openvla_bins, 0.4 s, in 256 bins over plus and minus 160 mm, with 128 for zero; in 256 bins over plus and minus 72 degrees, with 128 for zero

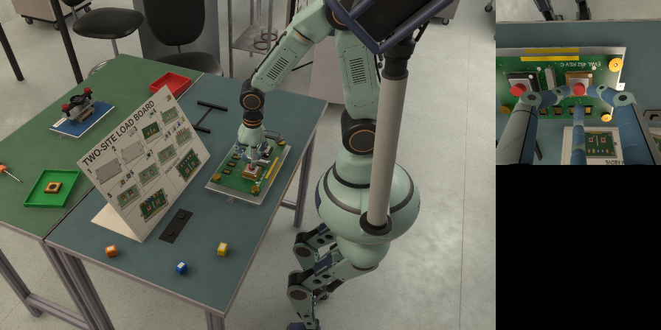R 14 -18 1320, 0 73 68, -81 40 -43, 31, tips 0 -23 147, 20 12 147, -20 12 147. Base. Camera 987, 1 -73 -68

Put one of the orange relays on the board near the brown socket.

128 128 128 128 128 128 55 128 128 128 128 128 128 128 128 128 145 154 128
